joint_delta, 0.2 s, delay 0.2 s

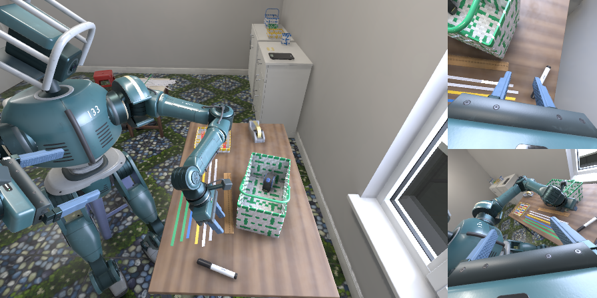R joints 66 31 -25 102 -56 89 -7, 383 -68 440, -27 89 -36, 92 13 -38, 110. L joints 81 39 -87 104 -122 97 105, 513 206 139, 32 29 -90, 67 -75 -1, 46. Torso joints 338. Camera 821 -81 770, -56 54 -63, 69 72 1

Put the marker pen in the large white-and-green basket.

R492502500504498498495500 L465411459451451417426500 T505
